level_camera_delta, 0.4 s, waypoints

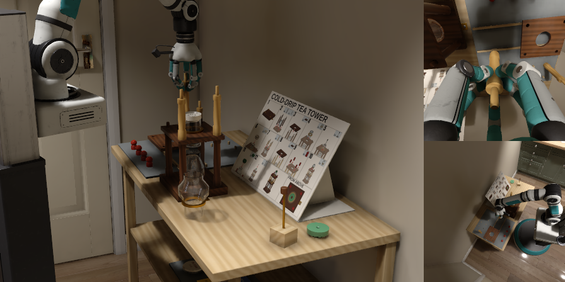R -87 439 1917, 0 100 1, 60 -1 80, 16, tips 0 -16 145, 15 -5 145, 9 13 145, -9 13 146, -15 -4 145. Base. Camera 715, 0 31 95, 100 0 0

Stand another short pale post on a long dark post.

R462451365499485500498t500523484i468510474m480473474r521471472l533509474
